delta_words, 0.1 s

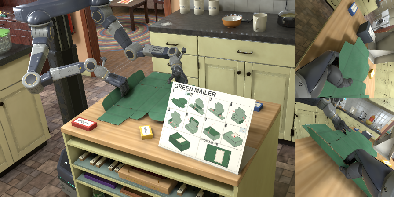R -206 847 1726, 19 97 18, 95 -14 -28, 0, tips 22 42 123, 21 53 125, 4 50 125, -13 46 120, -27 51 109. L 67 826 1693, -51 19 -84, -71 -64 29, 60, tips 15 -9 124, 21 -84 125, 4 -84 125, -12 -85 122, -25 -86 110. Base. Camera 885, -4 46 89, 100 9 0

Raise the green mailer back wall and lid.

R right 2 down 15 tipnear 2 ccw 1 tipleft 5t499536477i498472483m500495497r501498499l500500500 L left 3 down 6 away 1 tipnear 1 tipleft 1t500500500i501499500m500500500r500500500l497499500 B500500500
